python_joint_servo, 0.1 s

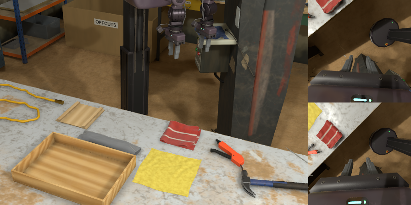R joints 105 26 -113 102 -71 9 74, 463 -93 322, 0 0 -100, -100 -1 0, 40. L joints 108 26 -117 103 -68 11 -104, 461 99 321, 0 0 -100, -100 -1 0, 40. Torso joints 931. Base. Camera 1896 -1091 1114, -72 45 -53, 51 86 3
right.servo_j([1.827, 0.458, -1.977, 1.780, -1.242, 0.162, 1.291])
right.gripper.move(0.040)
left.servo_j([1.879, 0.452, -2.044, 1.805, -1.180, 0.188, -1.808])
left.gripper.move(0.040)
torso.move(0.931)
base.move(0.000, 0.000, 0.000)

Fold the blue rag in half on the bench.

right.servo_j([1.826, 0.458, -1.977, 1.777, -1.241, 0.162, 1.289])
left.servo_j([1.878, 0.450, -2.045, 1.801, -1.181, 0.189, -1.809])
base.move(-0.022, -0.006, 0.117)
